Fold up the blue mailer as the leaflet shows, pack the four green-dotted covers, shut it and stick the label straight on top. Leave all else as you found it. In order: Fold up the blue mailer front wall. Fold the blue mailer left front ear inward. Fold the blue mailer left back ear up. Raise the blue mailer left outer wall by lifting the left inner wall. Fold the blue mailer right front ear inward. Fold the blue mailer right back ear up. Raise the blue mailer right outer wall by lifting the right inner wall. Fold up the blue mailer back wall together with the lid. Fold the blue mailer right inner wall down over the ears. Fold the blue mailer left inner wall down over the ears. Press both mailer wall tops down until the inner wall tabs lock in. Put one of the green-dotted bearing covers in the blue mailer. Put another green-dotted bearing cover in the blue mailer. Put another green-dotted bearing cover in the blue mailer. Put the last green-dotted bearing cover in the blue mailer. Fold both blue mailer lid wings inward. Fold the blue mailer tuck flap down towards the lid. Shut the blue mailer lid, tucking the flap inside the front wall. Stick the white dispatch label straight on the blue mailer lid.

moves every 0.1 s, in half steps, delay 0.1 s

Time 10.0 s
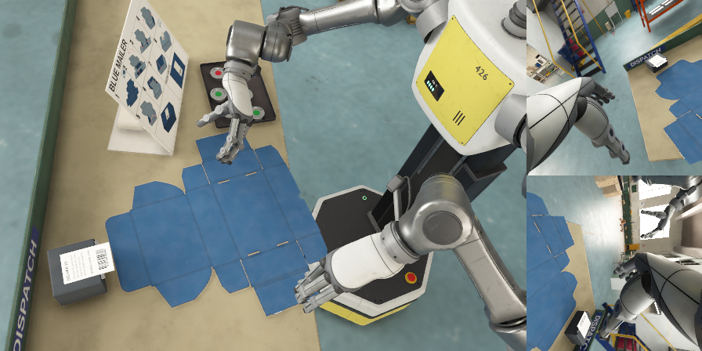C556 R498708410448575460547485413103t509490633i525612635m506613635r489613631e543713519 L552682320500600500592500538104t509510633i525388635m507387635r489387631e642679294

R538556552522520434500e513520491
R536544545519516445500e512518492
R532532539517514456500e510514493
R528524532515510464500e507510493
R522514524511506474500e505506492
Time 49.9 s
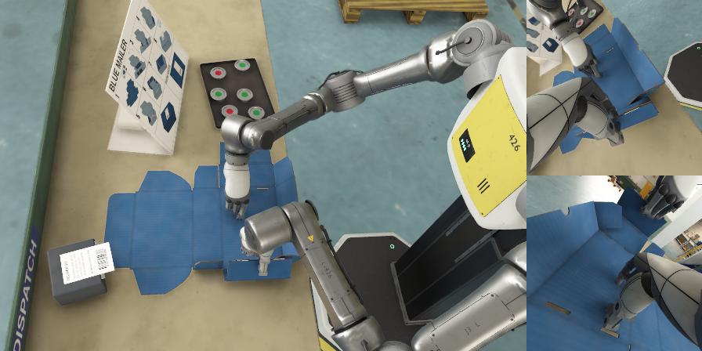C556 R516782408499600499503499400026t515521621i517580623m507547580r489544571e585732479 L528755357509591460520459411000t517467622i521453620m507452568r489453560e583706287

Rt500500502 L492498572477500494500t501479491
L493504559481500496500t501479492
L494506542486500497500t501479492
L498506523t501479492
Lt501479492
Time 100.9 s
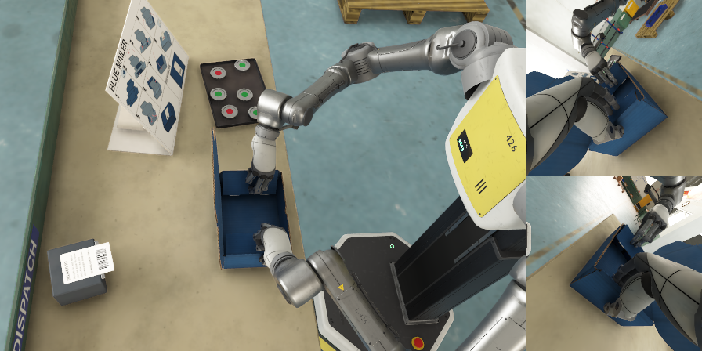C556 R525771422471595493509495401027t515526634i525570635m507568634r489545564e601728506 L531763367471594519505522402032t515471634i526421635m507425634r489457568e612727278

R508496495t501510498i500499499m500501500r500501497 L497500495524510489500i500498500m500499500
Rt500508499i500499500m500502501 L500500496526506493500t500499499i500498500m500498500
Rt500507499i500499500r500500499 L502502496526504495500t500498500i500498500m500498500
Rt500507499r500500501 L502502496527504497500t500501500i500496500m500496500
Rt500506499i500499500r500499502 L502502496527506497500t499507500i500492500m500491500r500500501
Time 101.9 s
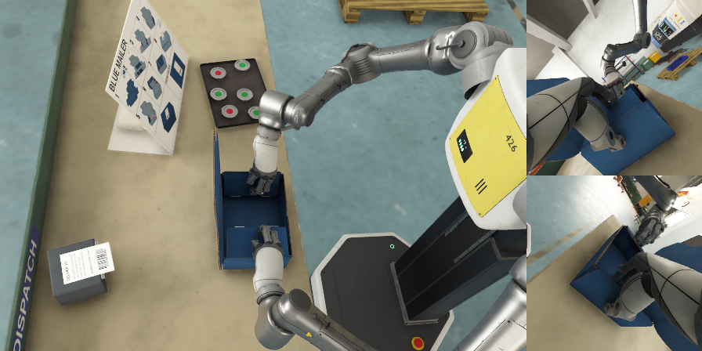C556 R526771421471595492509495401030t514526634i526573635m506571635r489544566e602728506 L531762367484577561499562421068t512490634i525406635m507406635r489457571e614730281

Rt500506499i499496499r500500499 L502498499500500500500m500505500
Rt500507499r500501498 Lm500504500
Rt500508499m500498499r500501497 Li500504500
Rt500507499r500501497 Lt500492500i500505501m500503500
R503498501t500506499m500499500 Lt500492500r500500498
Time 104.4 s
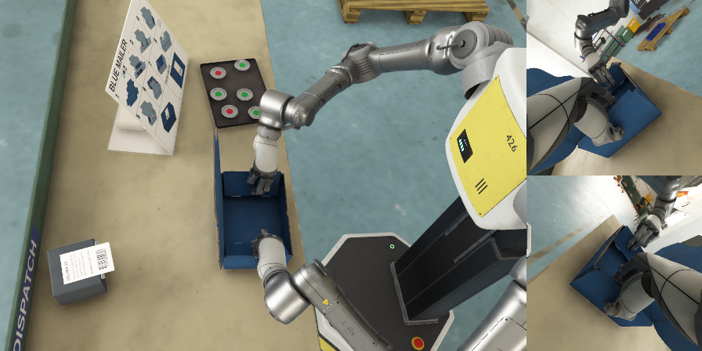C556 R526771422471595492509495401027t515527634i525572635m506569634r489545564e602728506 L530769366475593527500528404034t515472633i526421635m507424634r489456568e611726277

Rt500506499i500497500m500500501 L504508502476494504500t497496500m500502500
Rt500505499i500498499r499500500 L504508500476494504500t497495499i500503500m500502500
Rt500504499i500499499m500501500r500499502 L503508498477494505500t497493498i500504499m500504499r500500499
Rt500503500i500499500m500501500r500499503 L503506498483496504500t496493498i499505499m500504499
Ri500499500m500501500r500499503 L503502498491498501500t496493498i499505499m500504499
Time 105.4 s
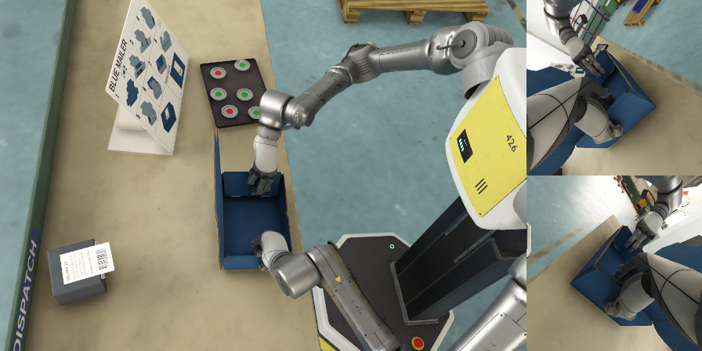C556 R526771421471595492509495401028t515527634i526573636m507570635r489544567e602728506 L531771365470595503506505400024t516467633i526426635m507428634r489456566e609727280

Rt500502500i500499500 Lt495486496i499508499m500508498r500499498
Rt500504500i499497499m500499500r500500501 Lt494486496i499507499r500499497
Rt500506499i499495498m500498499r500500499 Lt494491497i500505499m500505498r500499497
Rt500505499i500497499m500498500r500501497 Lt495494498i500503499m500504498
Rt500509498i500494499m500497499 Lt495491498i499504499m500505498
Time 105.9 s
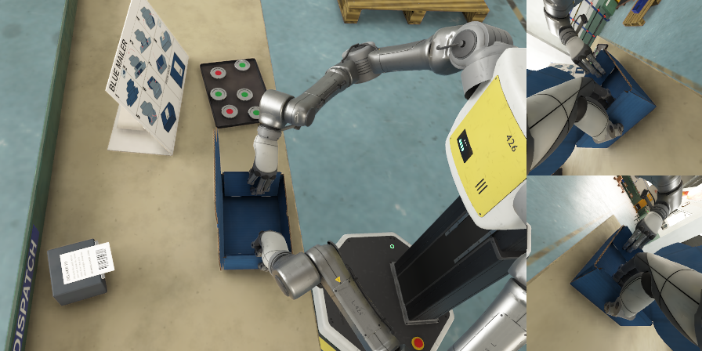C556 R526771421471595492509495401027t515527634i525572635m507570634r489544567e602728506 L531771365470595503506505400022t516467633i526427635m507429635r489454562e609726280

R502498503498498501500t502521494i499488497m500491497 L502500496503500501500t496480493i498510497m499510496r500500501
R503498508496498500500t503533488i497481494m499486494r500500499 L503500493504500500500t496479493m499511496
R501498513493496500500t504535486i497480493m499485493r500501498 L503500491507502500500t496478492i499511497m499512495
R500496514490496499500t503533487i497481493m499484493r500501497 L504498488510504501500t496478492i499511497m500512495
R500496512493498500500t502529488i498480493 L504496488510502501500t495479492i499512497m500513495
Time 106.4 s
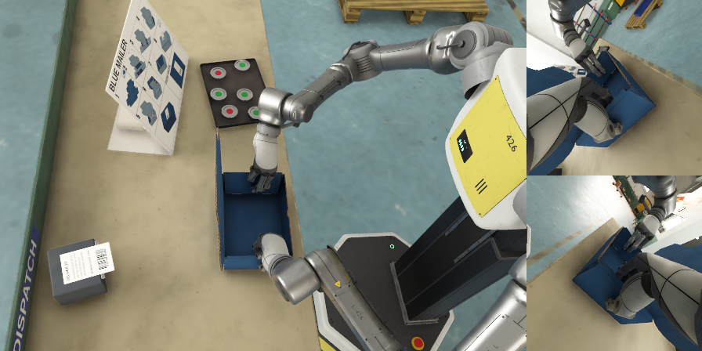C556 R526771423471595488511491401015t516536632i525569635m506567634r489546563e603727508 L531771364471595508504509401018t516463632i526428635m507430634r489454562e610726279

R501498509494498499500t501526489i497479492m499483492r500501498 L501496490507500500500t495480492i498513496m499514494
R500498507t501525490 L500498493503500501500t494481493i498515496m498516493
Rt500524490 L501498494t494481493m498517493r500500499
Rt500524490m500483492 Lt494481492i498516495m499518492
Rt500523490 L502500496t493480492i497517495
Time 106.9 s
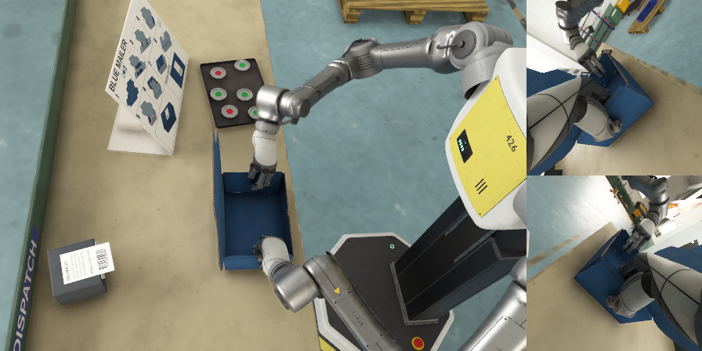C556 R526771424472595484513487402012t517540632i524569635m506567634r489547561e604726509 L531771363470595512503513401014t517459632i527428635m506430635r489454562e611726277

R502504503t499523490 L502504496t493479491m499518491
R502510503t499523490 L502510496t493478490i497517494m499518491r500500499
R500516504t499523490m498483491 L500516496t493477490m499519491
R502520503t498523490 L501522497t493478490
R501524502t498522491 L501526497t492479491
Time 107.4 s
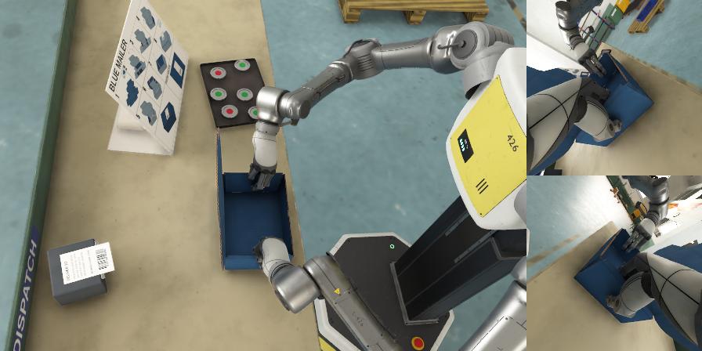C556 R526772424472594484513487402009t517540631i524567634m506566634r489547561e604727509 L531772363470595512503513401011t517458631i527431635m508432634r489453561e612726277

R499528503t498522491 L501530497t502474489m498515494
Rt502527488i499486495m500487494r500499500 L501530497t502474488i497514495
Rt502527488 Lt502474488
Rt502527488 Lt502475488
Rt502526488 Lt502475488
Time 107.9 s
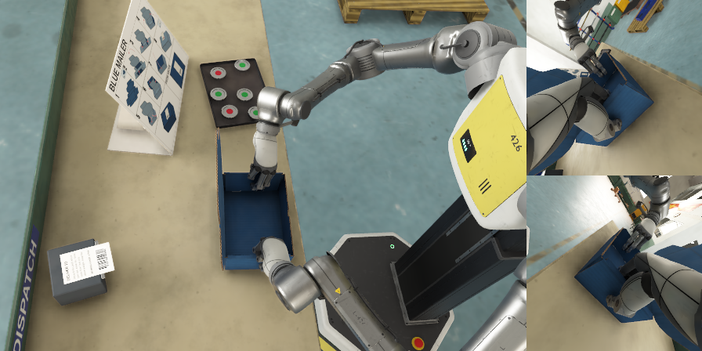C556 R526772424471594484513488402008t517540631i525565634m506564633r489548560e604727508 L531772363469594511503513401009t517458631i526433634m507433634r489452561e611726278

Rt502526488 Lt502475488
R501528502501502497500t502523490i498489496m500489495 Lt502478491i498511496m499512494
R501530502505504497500t501516494i499492497m500493497 L502532499495498496500t501485494i498508497m499509496r500501499
R500532500511506495500t500511496i499494498m500495498 L500536500490494495500t500489497i499505498m499506497
R502538499519508497500t500508498i499496499m500497499 L501540502480492494500t500493498i499503499m499504498
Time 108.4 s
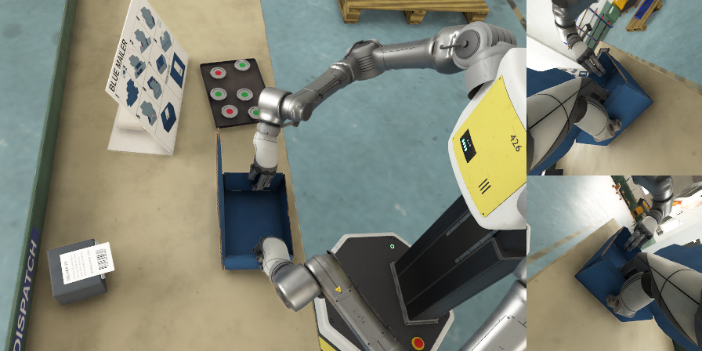C556 R526773424470595488512491401008t517541631i525565634m507564633r489547560e603727508 L531772363469595508503510401009t517458631i525433634m507434634r489452560e611726278

R501542497525508498500t499505499i500498499m500498499 L501544502474490493500t499495499i500501500m499503499
R502542499522508498500t499503499m499500500 L501544502478492492500t499496499m500501500
R503540501515506497500t499503500i500502501 L503542501485494495500t499497500i500498501m500499501
R504536502508504495500t500505500i500500501m500499501 L503540498492496495500t499497500m500498501
Rt500505500 Lt500494499i500501500m500501500r500499504
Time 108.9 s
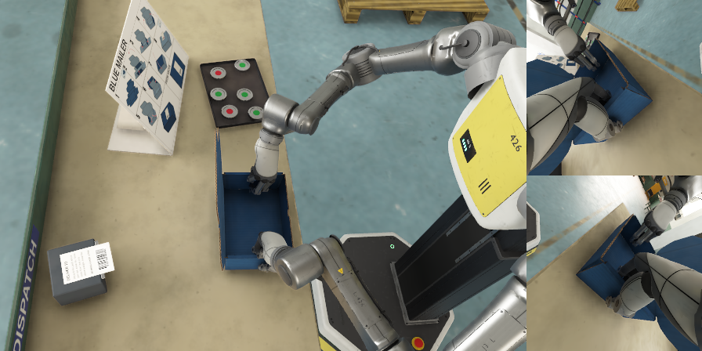C556 R526774424468594506506508400009t517538633i525564634m506563633r489546557e601729504 L531774364469595490510492401011t517462633i525434634m507436633r489454556e607727283

Rt500506498i500498500 Lt500493498
R500530507t500507498i500498500m500499500 Lt500493498i500501500
Rt500507498m500499500 Lt500494498
Rt500507498 Lt500494498
Rt501510497i500498499m500498499r500500504 Lt501490497i500502500m500501500r501500505
R500526507t502521492i499493497m500493496r500500505 L503530491t502479493i499507498m500506498r501500506
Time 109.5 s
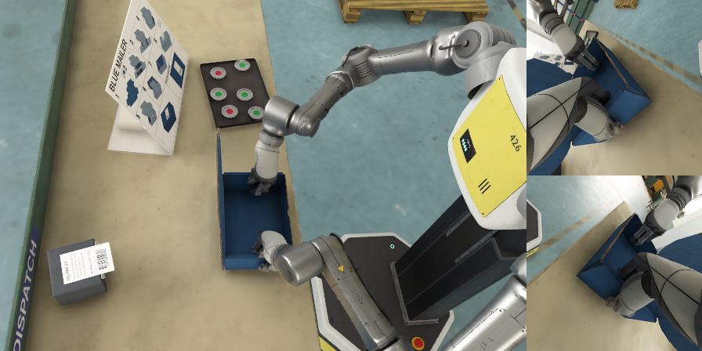C556 R526775424468594507506510401008t516537633i525561634m507561634r489546557e600729503 L531774364469594488510491401011t516463633i525435634m507437633r488454556e607728284

R500524507t504533485i498487495m499487494 L503528491t504468485i498513495m499512494
R500522507t504534484i498488495m499488494r501500504 L502526492t504468484r500500504
R500518507t504534484i498488495m499488494 L502524492t504467484i499511495m499512494
R500514507t504534484 L502518492t504467484
R502510506t504533484r500500503 L503514493t504467484i499511496r500499503
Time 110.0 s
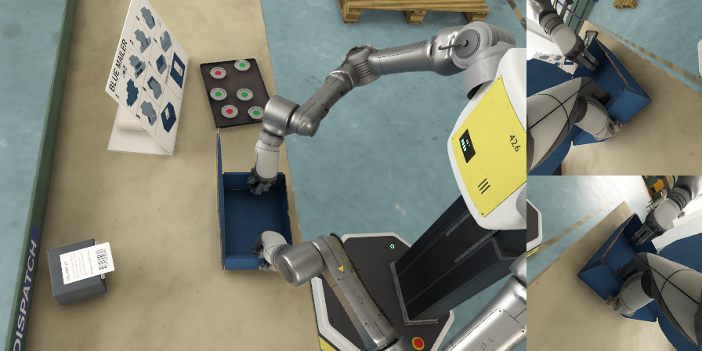C556 R526774424468594507506510401003t517539633i525559633m506559633r489546557e600729504 L531774364469594488510491401005t517460633i524439633m506439633r489454557e607728283

R500506504t504533484 L501510494t504467484
R500504504t504533483i497487494m499487493 L501508494t504468484
R500502504t504533483 L501506494t504468484
R500500504t504533484 L501504494t504468484
R500500504t504533484r500500502 Lt504468484m500512494
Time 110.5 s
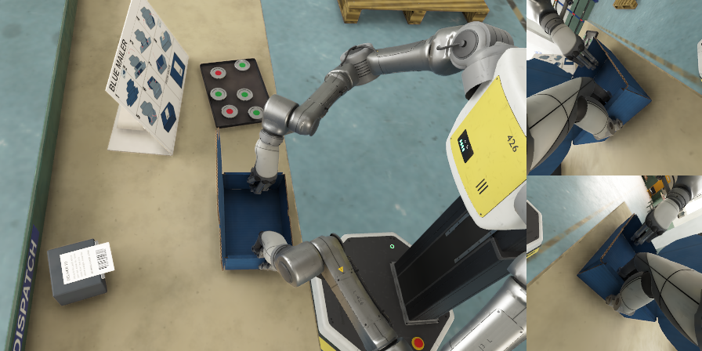C556 R526774424469595507506509401003t517540633i524560634m506559633r489547558e601729504 L531774363470595488510491401004t517459633i525440633m506440633r489453558e607728283

Rt504532484 Lt504468484
Rt504532484 Lt504468484
Rt504532484 Lt504468484
Rt503529486i499488495m499488493 Lt503471486i498509496m498511495
R500506504t502522491i499492497m500491496 L504510495t502478491i499506498m498507497
R500508504t501517494i499494498m500493497 L504514495t502483494i499503499m499505498
R500512504t500514495i499496498m500495497 L501516494t501487495i499502499m500504498
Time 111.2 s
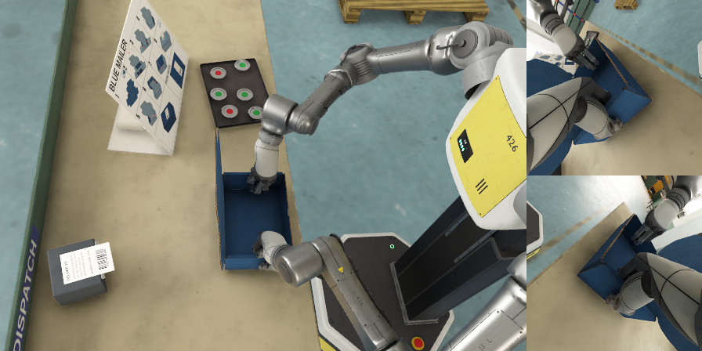C556 R526774424469595507506509401004t517540633i525560634m506560634r489547558e600728504 L531773363470595489510491401004t517459633i525439633m506439633r489453558e607727283

R500516504t500512496i500496499m499496498 L501520494t501489496i499501499m500503498
R500522504501502497500t500510497i500497499 L501526494500498496500t501491497m500502499
R500528504t500509497i500498499m500497499 L501532494t500491497i500499500m500501500
R500534504t500509497m500498499 L501538494t500492498
R502540506t500508498i500499500 L501542494t500493498i501499501m500501500
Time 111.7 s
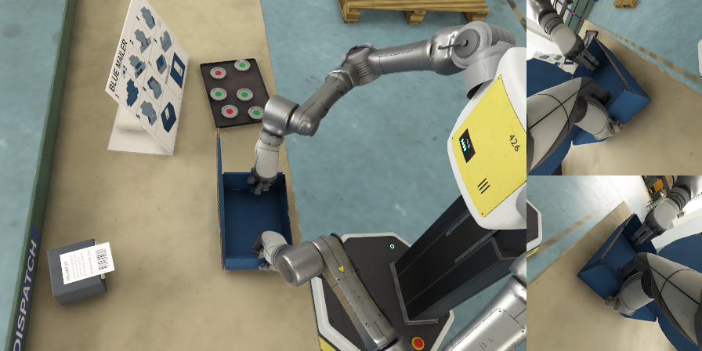C556 R526774424468594507505510401005t517538634i525560634m506560634r489546558e600728504 L531774364469594488510491401006t517461633i524438633m507439633r489453558e607728284

R502544506501502494500t500508498m500499500 L501546494t500493498i501499501m500499500
R503546508t501508497 L503548493500498493500t500492497m500499500
R501546509t501508497 L503550491t501492498
R502548511t501508498 L503550491t501492498
R502548511t501509498i500501500 L503550491t501492498
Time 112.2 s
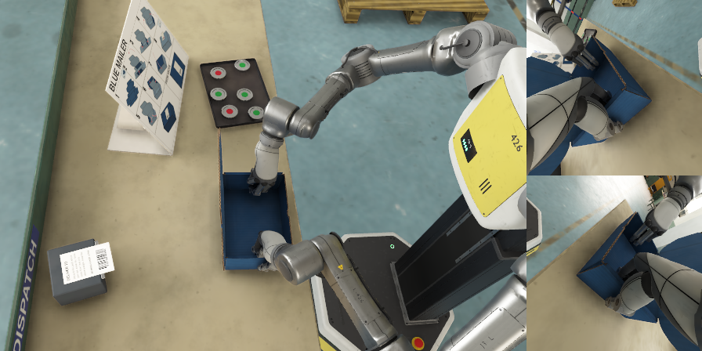C556 R526775423468594509505511401007t516536634i525560634m506559634r488546556e600729503 L531775364469594487510490401010t516463634i525437634m507438633r488454556e606728285

Rt501509498 Lt501492498i500499500
Rt501509498m500501500 Lt501491498
Rt501509498 Lt501491498
Rt501509498 Lt501491497
Rt501509497 Lt501491497
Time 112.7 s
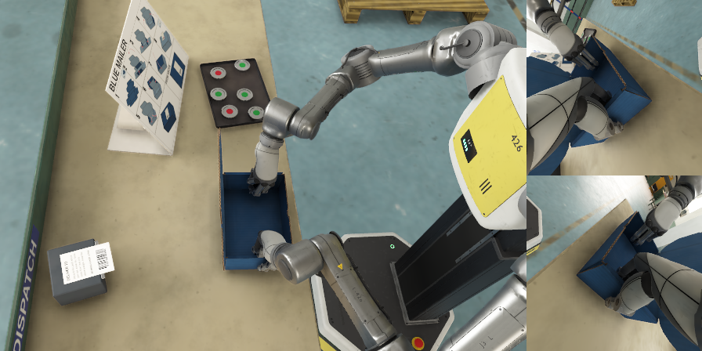C556 R526775423467594509505511401008t516536634i525561634m506560634r488546555e600729503 L531775364469594486510489401011t516464634i525436634m507438633r488454555e606728285

Rt501509497 Lt501491497
Rt501509498 L504548488t501491498
Rt501509498 Lt501491498
Rt501509498 Lt501491498
Rt501509498 Lt501491498
Rt501509498 Lt501491497
Rt501509497 Lt501491497
Rt501509497 Lt501491497
Rt501509497 Lt501491498
Rt501509498 Lt501491498
Rt501509498 Lt501491498
Rt501509498 Lt501491498
Rt501509498 Lt501491497
Rt501509497 Lt501491497
Rt501509497 Lt501491497
Rt501509497 Lt501491498
Rt501509498 Lt501491498
Rt501509498 Lt501491498
Rt501509498 Lt501491498
Rt501509498 Lt501491498
Rt501509498 Lt501491497
Rt501509497 Lt501491497
Rt501509497 Lt501491497
Rt501509497 Lt501491498
Rt501509498 Lt501491498
Rt501509498 Lt501491498
Rt501509498 Lt501491497
Rt501509498 Lt501491497
Rt501509497 Lt501491498
Rt501509497 Lt501491498
Rt501509497 Lt501491498
Rt501509498 Lt501491497
Rt501509498 Lt501491497
Rt501509498 Lt501491497
Rt501509498 Lt501491498
Rt501509498 Lt501491498
Rt501509497 Lt501491498
Rt501509497 Lt501491498
Rt501509497 Lt501491497
Rt501509498 Lt501491497
Rt501509498 Lt501491497
Rt501509498 Lt501491498
Rt501509498 Lt501491498
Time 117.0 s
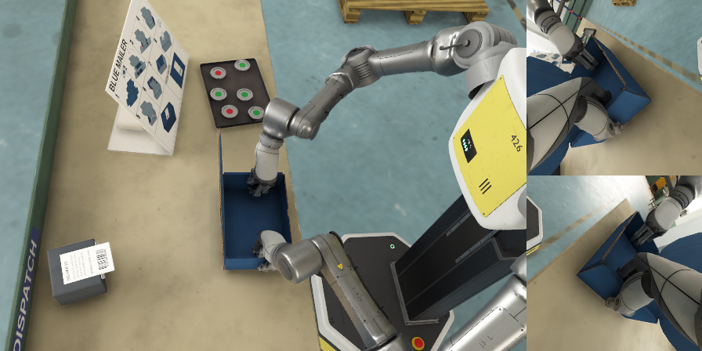C556 R526775423467594509505512401008t516536634i525561634m506560634r488546555e600729503 L531775364469594486510489401011t516464634i525436634m507438633r488454555e606728285

Rt501509497 Lt501491498
Rt501509497 Lt501491498
Rt501509497 Lt501491497
Rt501509498 Lt501491497
Rt501509498 Lt501491497
Rt501509498 Lt501491498
Rt501509498 Lt501491498
Rt501509498 Lt501491498
Rt501509497 Lt501491498
Rt501509497 Lt501491497
Rt501509497 Lt501491497
Rt501509498 Lt501491497
Rt501509498 Lt501491498
Rt501509498 Lt501491498
Rt501509498 Lt501491498
Rt501509497 Lt501491498
Rt501509497 Lt501491497
Rt501509497 Lt501491497
Rt501509498 Lt501491497
Rt501509498 Lt501491498
Rt501509498 Lt501491498
Rt501509498 Lt501491498
Rt501509497 Lt501491497
Rt501509497 Lt501491497
Rt501509497 Lt501491497
Rt501509498 Lt501491498
Rt501509498 Lt501491498
Rt501509498 Lt501491498
Rt501509498 Lt501491498
Rt501509497 Lt501491497
Rt501509497 Lt501491497
Rt501509497 Lt501491497
Rt501509498 Lt501491498
R503540512t500504499i500504501m500504501 L504542488506498494500t500494498i500498500m500498500r501499505
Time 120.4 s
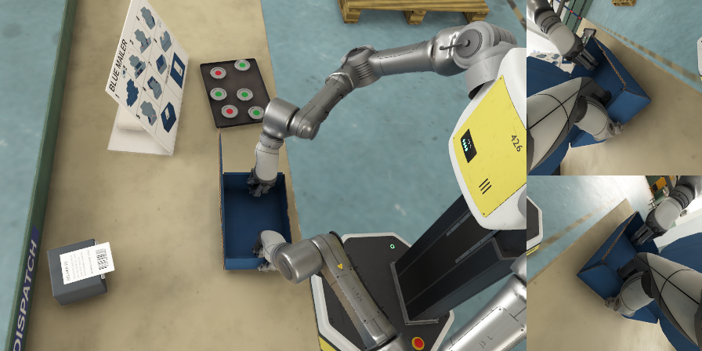C556 R526775423467594509505512401008t516536634i525561634m506560634r488546555e600729503 L531775364469594486510489401011t516464634i525436634m507438633r488454555e606728285

R504532509494500494500t498490500i501516502m501517502r501499510 L504534488507500493500t499502500i500493501m500492502r501501510
R504522509491500494500t496478500i500526502m500522502r501498514 L504524488508500495500t498509500i500489501m500487502r501502514
R504510509490500495500t496477500i500522501m500524501r501498512 L505512490511500495500t498511500i500490501m500488501r501502512
R502502506490498495500i500514499r501499512 L502504492511500495500r501501512
R499500503492498495500i500506499m500508499r500499510 L500502496509502496500r500501510
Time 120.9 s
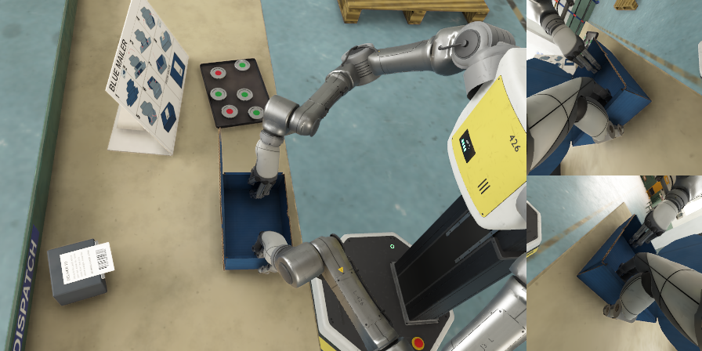C556 R527774424468595505506508400050t513517634i526585636m507583636r489544561e601729505 L531774364470595490509493401030t515472634i525425635m507426635r489456560e607728283

R498502501495500496500r500500509 L500504496t500501500r500500509
R501504502r500500508 L501506497r500500508
R501496502r500501509 L502496499r500499509
R501482502r500501509e496496498 L500484500r500499510
R500458500499500498500 L500460500503500498500r499498508
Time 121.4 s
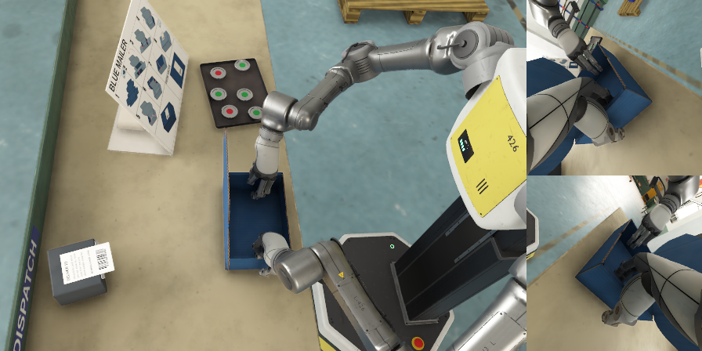C556 R527772424469595501507504400063t512511634i526591635m507591635r490543572e601727506 L531772363470595494508497400036t514475634i525423636m507423635r490457571e608727281

R503432498496500498500r500500499 L502432499r499500500
R506422501r500500495 L503422498503502501500r500501495
R505426504497500499500r500500495 L503426498503502501500r501501494e482476488
R504444514496502498500 L504442488503504501500
R505462523497506495500 L505458475502506503500
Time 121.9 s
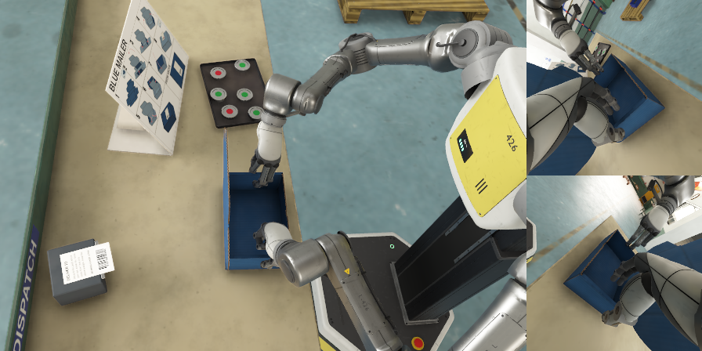C556 R527756424470596499507502400063t512511634i526591635m507591635r490544573e598722510 L531756363471596497507499400036t514475634i525423636m507423635r489457573e604721277

R511476543497512492500 L510472456502512506500
R517486563497518488500 L513482435501518509500
R522492581496522486500e548482545 L517486415503522512500
R523494587495524484500e554480546 L518488403503526515500
R520496575496520486500e543480537 L518488398501526513500
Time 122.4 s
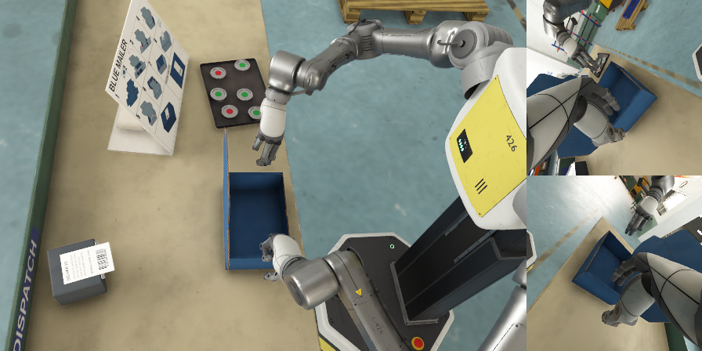C556 R530749438479598499494498400063t512511634i526591635m507591635r490544572e604716519 L533748349464593503494501400036t514475634i525423636m507423635r490457572e611711264

R512498552499514491500 L516488404501526513500
R506500527501508494500 L511492421502520511500
L507496448500514507500
R501500502 L504498473
L503498491
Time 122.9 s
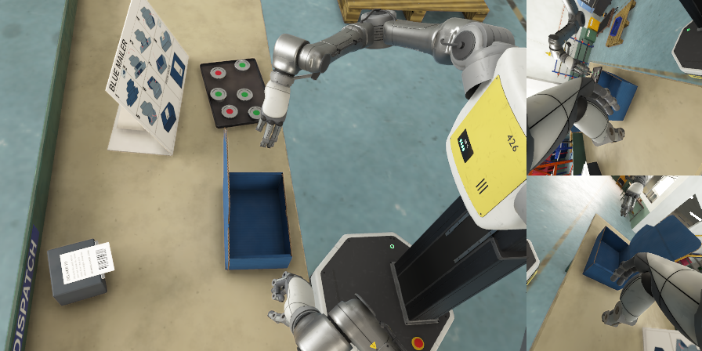C556 R533748450486599499482497402063t512511634i526591635m507591635r490544572e612713526 L536745328455588513474501403036t514475634i525423636m507423635r490457572e623699251

hold
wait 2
R502500499
hold
R502502499 L502502499
hold
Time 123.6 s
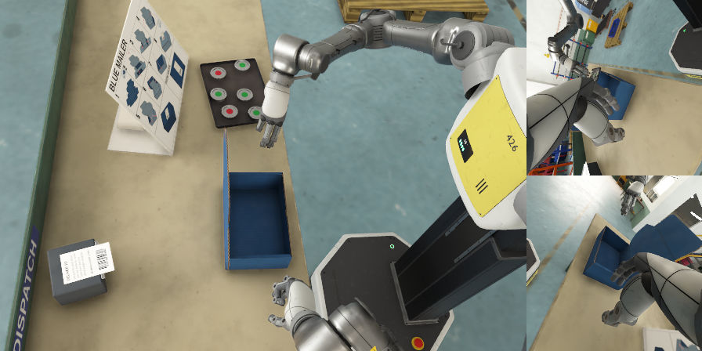C556 R533749450486599500483497402063t512511634i526591635m507591635r490544572e612712526 L536745326455588513473500404036t514475634i525423636m507423635r490457572e623699250

hold
L503500501
hold
R502500503500502500500
R500502512500508500500
R497506525499516498500
R497512543498524497500
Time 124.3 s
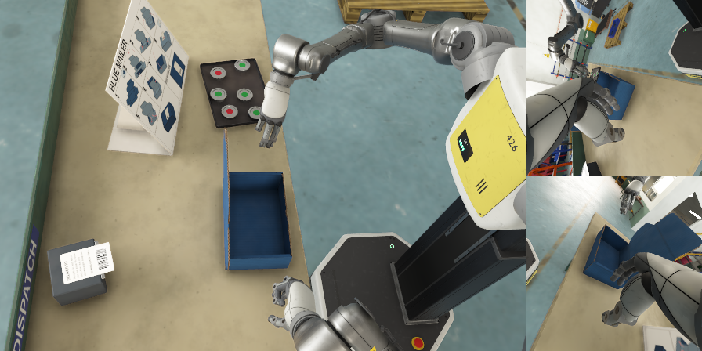C556 R533749451486599500480497402063t512511634i526591635m507591635r490544572e613713526 L536745326455588513473500404036t514475634i525423636m507423635r490457572e623699250

R493514555498532497500
R492516562497536495500
R492518565498538494500
R491518563498538494500
R491516563500538496500
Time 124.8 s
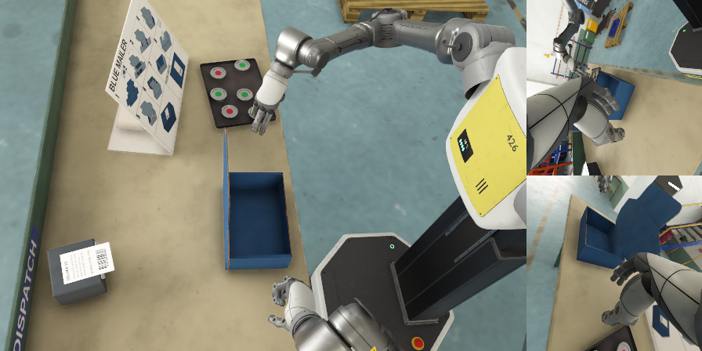C556 R531753466491600501452496412063t512511634i526591635m507591635r490544572e622713529 L537745326455588513473500404036t514475634i525423636m507423635r490457572e623699250

R491518563500538496500
R492518565500538496500e525516494
R491516563500538496500e521518491
R491516560500536496500e516516492
R493516555500532496500
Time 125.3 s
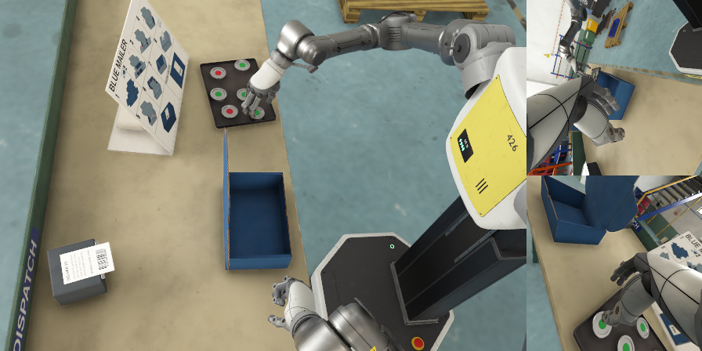C556 R528758483497600501424498434063t512511634i526591635m507591635r490544572e630716529 L537745326455588513473500404036t514475634i525423636m507423635r490457572e623699250

R493518545500526496500
R498528530501518497500
R499538517502510499500
R502540506501504502500
R503534501
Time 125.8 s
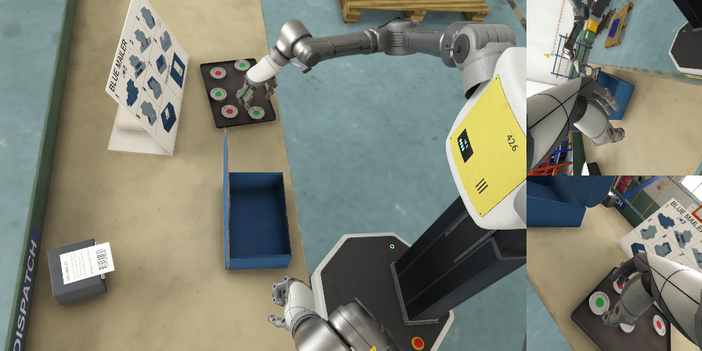C556 R526766493501600500412501452063t512511634i526591635m507591635r490544572e632720527 L537745326455588512473500404036t514475634i525423636m507423635r490457572e623699250

R503518498
R502504499500500500500
hold
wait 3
R503496501
R503494501
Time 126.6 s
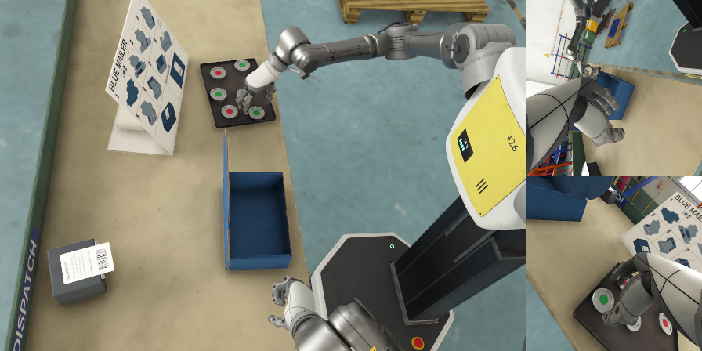C556 R526770494500600500412500452063t512511634i526591635m507591635r490544572e633722525 L537745326455588512473500404036t514475634i525423636m507423635r490457572e623699250

hold
hold
R502510499
R503520498
R503528498
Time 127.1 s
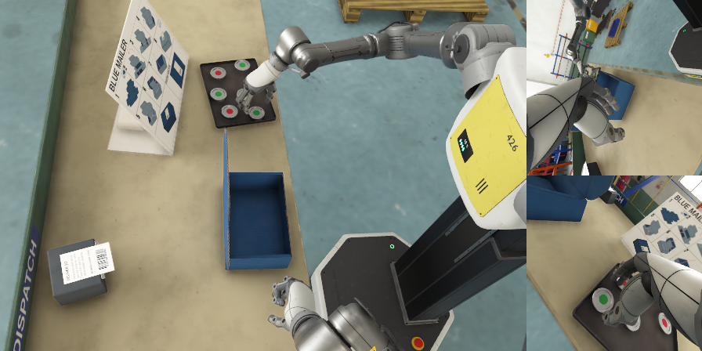C556 R527771494500600500412500452063t512511634i526591635m507591635r490544572e633722525 L537745326455588512473500404036t514475634i525423636m507423635r490457572e623699250

R503530498
R503526498
R502518499
hold
hold
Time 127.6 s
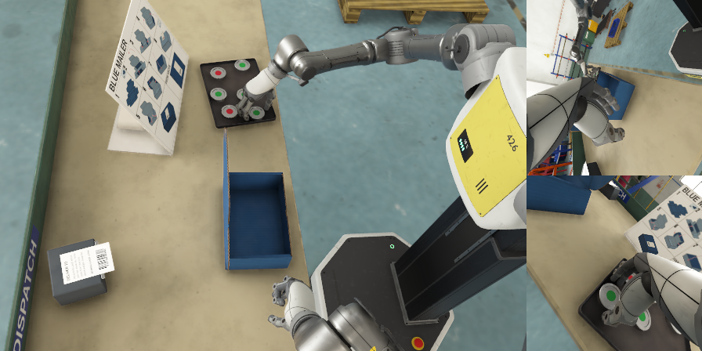C556 R527778493500600500412500452063t512511634i526591635m507591635r490544572e634724523 L537745326455588512473500404036t514475634i525423636m507423635r490457572e623699251

hold
R502500499t501503500i500496500m500497500
Rt501506500i500493500m500493500
Rt502509500i500490500m500490500
Rt502511500i500489500m500489500
Rt500502500i500499500m500499500r500500499
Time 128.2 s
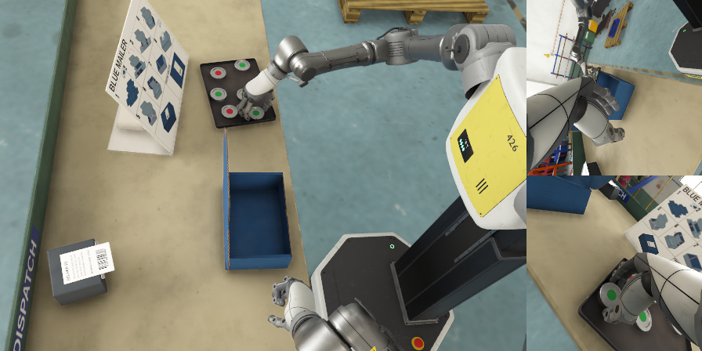C556 R527778493500600500412500452050t513517634i526583635m507583635r490544572e634725523 L537745326455588513473500404036t514475634i525423636m507423635r490457572e623699251

Rt500510498i499497499m500498499r500500497
R503500501t501519497i499493499m500494498
Rt501521496i499491499m500491498r500500497
Rt501521496i499487498m500488497r500500497
Rt501521496r500500497
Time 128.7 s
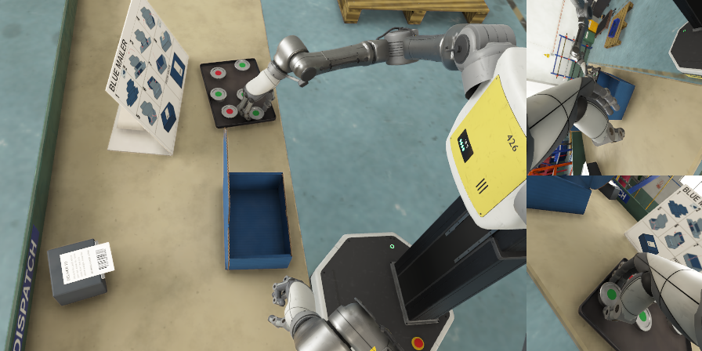C556 R527778493500600500412500452047t513520634i526583635m507582635r490544568e634724523 L537745326455588513473500404036t514475634i525423636m507423635r490457572e623699251

Rt501521496r500500497
Rt501521496r500500497
Rt501521496r500501497
Rt501522495r500501497
R503490501t501522495r500501497
